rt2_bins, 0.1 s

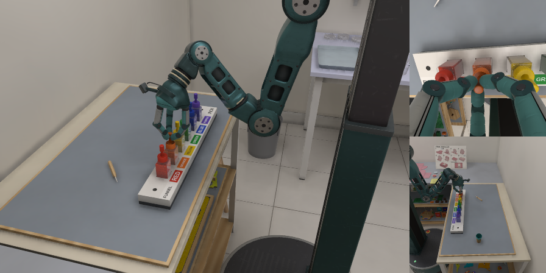R 390 141 138, 9 14 -99, -50 -85 -16, 5, tips 0 -9 151, 10 6 151, -10 6 151. Base. Camera -29 949 706, 30 -79 -54, -93 -36 -1

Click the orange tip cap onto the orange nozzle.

0 128 128 129 128 128 128 216 128 128 128 128 128 128 128 128 128 128 128 128
